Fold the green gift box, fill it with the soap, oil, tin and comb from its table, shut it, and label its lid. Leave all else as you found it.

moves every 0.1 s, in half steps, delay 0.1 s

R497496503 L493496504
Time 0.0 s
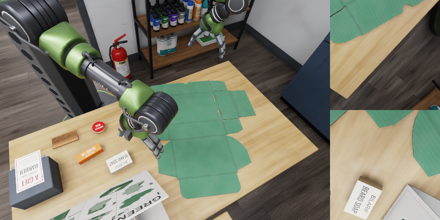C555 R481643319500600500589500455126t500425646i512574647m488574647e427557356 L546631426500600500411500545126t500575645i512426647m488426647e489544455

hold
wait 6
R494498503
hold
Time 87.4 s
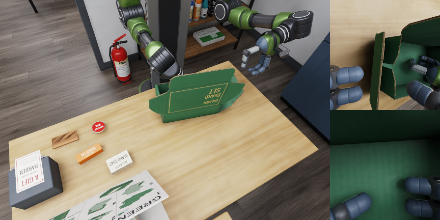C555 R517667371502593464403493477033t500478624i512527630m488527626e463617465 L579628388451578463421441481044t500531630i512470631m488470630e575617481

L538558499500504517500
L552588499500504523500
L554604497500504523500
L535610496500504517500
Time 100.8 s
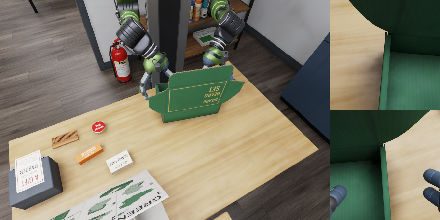C555 R496641371512585448403500478103t500439646i512558647m488559647e458618477 L553644384513579441403500478126t500575645i512426647m488426647e568617505

Rt500491499i500511499m500511499
hold
hold
R466502500506522497500t500509500i500492500m500491500 L535482507489520500500t500491500i500509500m500509500
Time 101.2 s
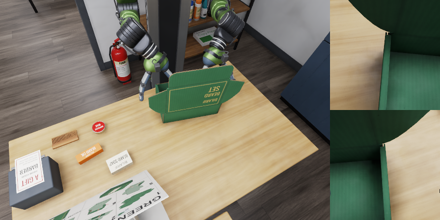C555 R496641371512585448403500478126t500425646i512574647m488574647e458618477 L553644384513579441403500478126t500575645i512426647m488426647e568617505

R432506497511544494500t500512500i500488500m500488500 L572462510476542501500t500487500i500512500m500512500
R400510493517562494500t500511500 L607444512463562503500t500488500i500511500m500511500
R386514484520572494500t500510499i500490499m500490499 L619436512458570506500t500488500i500510500m500511500
R388516459521578493500t500511499i500490499m500490499 L620434510456570504500t500488500i500511500m500511500
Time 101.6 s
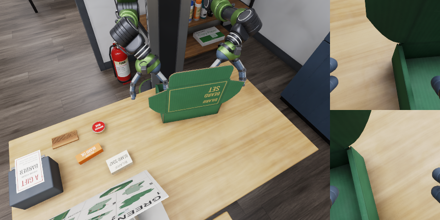C555 R484642370502588453400504503109t500436646i512562647m488562647e458618479 L565638385496570429400497503108t500563645i512438647m488438647e564617506

R400516425521580493500t500503500i500499500m500498500 L610438509459564504500t500488500i500511500m500511500
R423516391518576493500t500515501i500489501m500489501 L578456507470546501500t500488500i500510500m500511500
R444514370516570496500t500502500i500499500m500499500 L541478504t500488500i500510500m500511500
R465512357513560496500t500515500i500488500m500488500 L514492503t500488500i500511500m500511500
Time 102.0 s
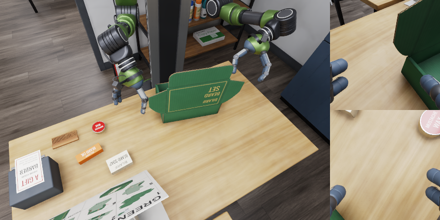C555 R467645356487594468413505548089t500448646i512554647m488553647e458618469 L581628386468553421407500537082t500549646i512450647m488450647e567618493

R479508351510552496500t500497499i500500499m500500499 Lt500488500i500511500m500511500
R488508349508548497500 Lt500488500i500511500m500512500
R493508349508546497500m500504500 Lt500494500i500512500m500512500
R498506361506540497500 Lt500495500i500510500m500505500
